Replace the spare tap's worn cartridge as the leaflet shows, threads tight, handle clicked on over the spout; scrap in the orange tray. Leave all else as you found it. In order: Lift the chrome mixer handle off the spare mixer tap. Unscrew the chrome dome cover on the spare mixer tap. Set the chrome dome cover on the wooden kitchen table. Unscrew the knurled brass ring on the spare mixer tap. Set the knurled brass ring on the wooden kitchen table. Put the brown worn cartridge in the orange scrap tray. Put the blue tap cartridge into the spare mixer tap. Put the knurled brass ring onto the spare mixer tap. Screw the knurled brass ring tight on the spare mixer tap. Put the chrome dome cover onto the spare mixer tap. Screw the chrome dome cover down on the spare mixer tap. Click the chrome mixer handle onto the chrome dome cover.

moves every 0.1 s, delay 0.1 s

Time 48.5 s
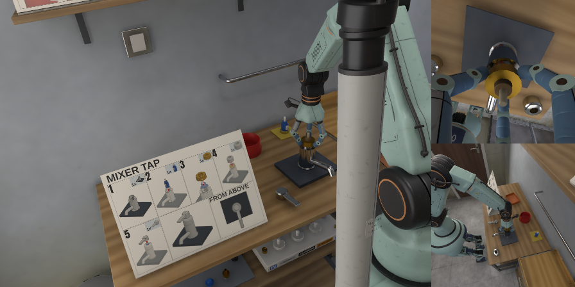C534 R564662479500600500598500521042t500471647i526514647m475514647e573539416

Rt500517493i478489489m521487489
Rt500518493i477488489m522487489
Rt500518492i476488488m522487488
Rm523486488
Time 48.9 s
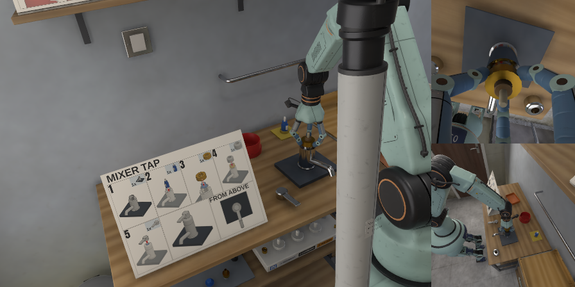C534 R564662479500600500598500520041t500472646i525514646m476514646e573540416

hold
hold
hold
R501498500
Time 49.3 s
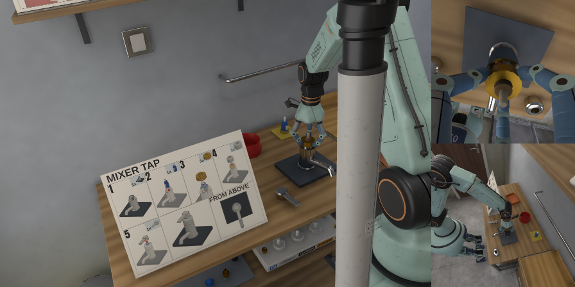C534 R564662479500600500598500520040t500472646i525514646m476514646e573540416

hold
hold
R501498500500478500500
R501498500500455500500
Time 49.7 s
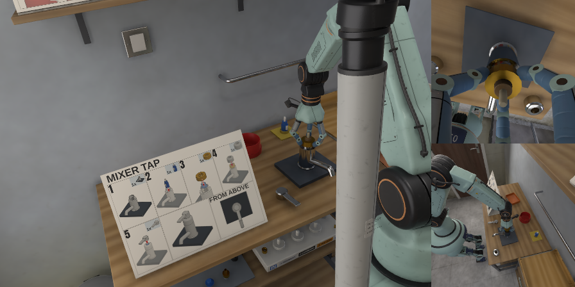C534 R564662479500600500594500533040t500472646i525514646m475513646e573539416

R500498500500447500500
R500498500500445500500
R501498500500445500500
R501498500500447500500
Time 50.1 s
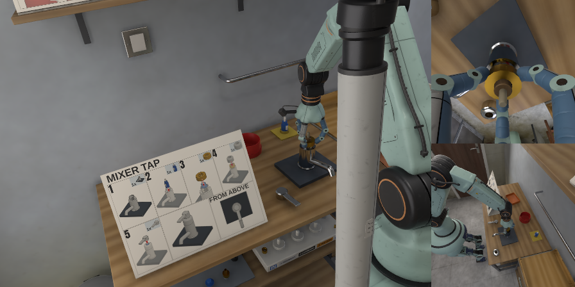C534 R564662479500600500541500591040t500472646i525514646m475513646e573540416

R500498500501446500500i476488488m524488488
R500498500501445500500
R501498500500446500500
R500498500500446499500
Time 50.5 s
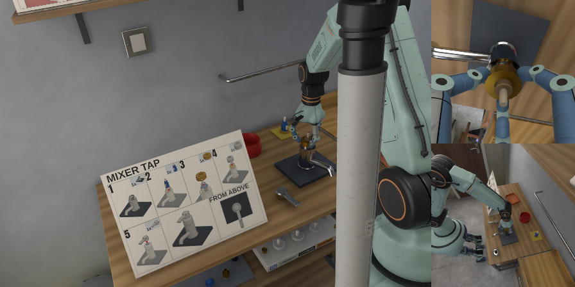C534 R564662479500600500461500592040t500472646i525515646m475514646e573539416

R500498500500446499500
R500498500500446500500
R501498500500446500500
R500498500500447500500
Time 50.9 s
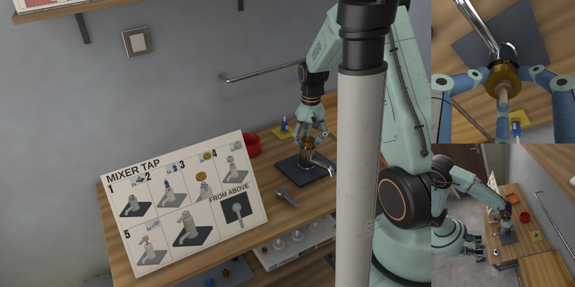C534 R564662479500600500406500535040t500472646i525515646m475514646e573539416

R500498500500446500500
R500498500500446500500
R500498500501446499500i476487488m525488487
R500498499501446499500
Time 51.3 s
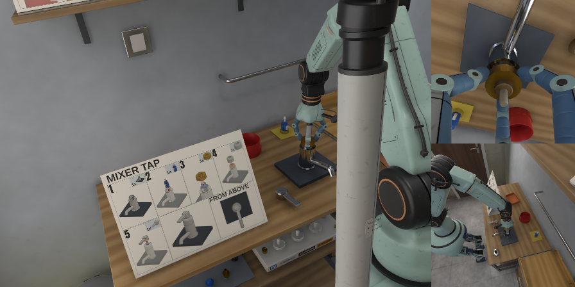C534 R564662479500600500411500454040t500472646i524515646m475514646e573539416

R500498499500447500500
R501498500500447500500
R501498500500446500500
R500498499500450499500
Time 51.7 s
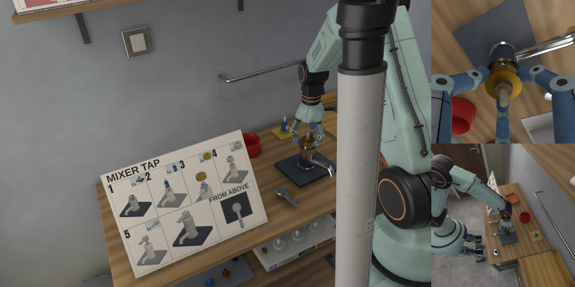C534 R564661479500600500472500404040t500472646i524515646m475514646e573539416

R500498499501468500500
hold
R501498499500499500500
hold
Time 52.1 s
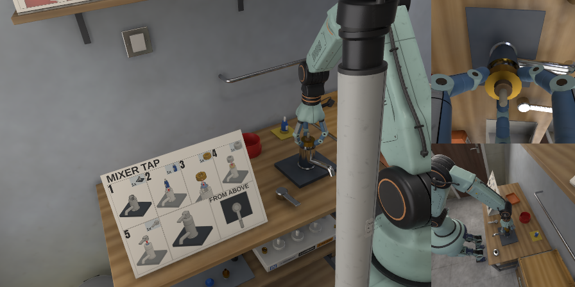C534 R564661479500600500500500400040t500472646i524515646m475514646e573539416

Rt500514495i482490492m520491491
R500498500500501500500t500505499i494496498m507497498
R500498500500502500500t500499500i501501500m499500500
R501499499500503500500t500497500i503502500m497501500
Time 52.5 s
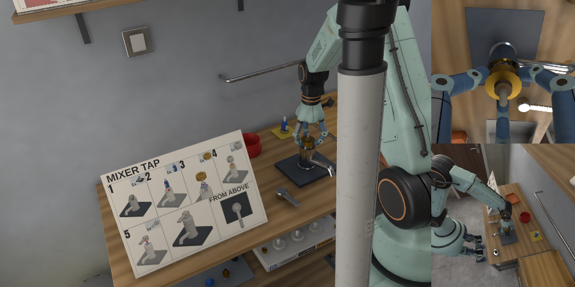C534 R564661479500600500498500400043t500471646i525515647m474514647e573539416

R501499499500506500500t500495500i504502500m496502500
R500499500500524500500t500494500i505503500m496503500
R500500500500543500500i504502500
R500501500500552500500t500498500
